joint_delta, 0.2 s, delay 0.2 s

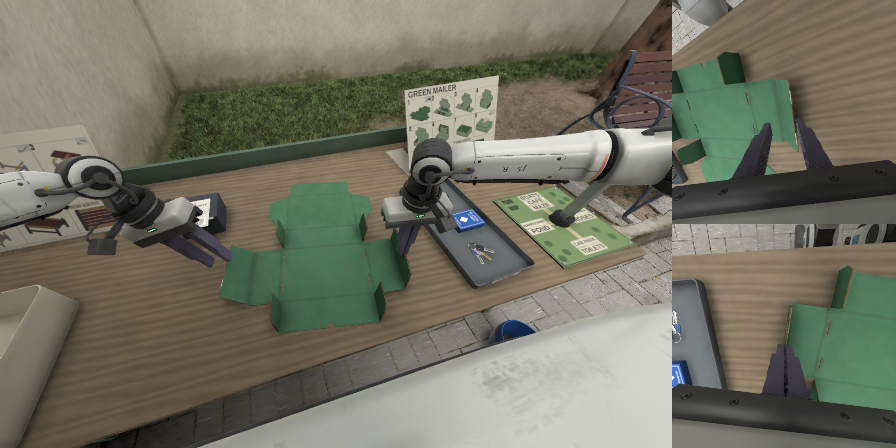R joints 90 57 -106 113 -97 78 -113, 409 -269 84, 0 -5 -100, 17 99 -5, 2. L joints 93 46 -107 91 -71 64 -151, 485 174 108, -5 -34 -94, 16 93 -34, 40. Torso joints 380. Base. Camera 144 -20 564, 62 -17 -77, -26 -96 0

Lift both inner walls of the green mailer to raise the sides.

R500499500499501501500498 L461454482487455457538488 B500500500
